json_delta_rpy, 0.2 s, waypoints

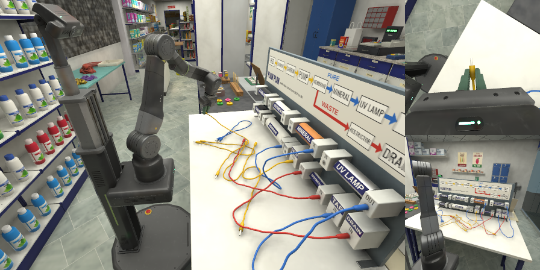R 379 377 121, -22 28 -93, 81 59 -1, 12. Base. Camera 305 -789 635, 4 86 -51, 100 -7 -5

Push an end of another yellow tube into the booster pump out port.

{"arm": {"position": {"x": 29.7, "y": 36.6, "z": 21.1}, "rotation": {"roll": 0.5, "pitch": -0.4, "yaw": -13.5}, "grip": 0.00}}
